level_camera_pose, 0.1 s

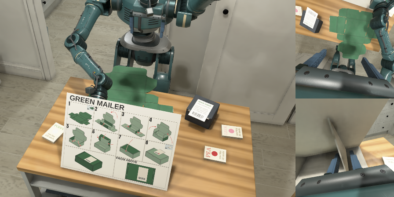R -180 908 740, -19 43 -88, -98 -1 20, 31. L 31 645 1043, 0 100 0, -98 0 19, 110. Base. Camera 1895, 4 70 71, 100 -5 0
R455727435481543412402499520031 L508661511500600500402500519110 B500500500

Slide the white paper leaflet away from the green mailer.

R455727435481543412402499520000
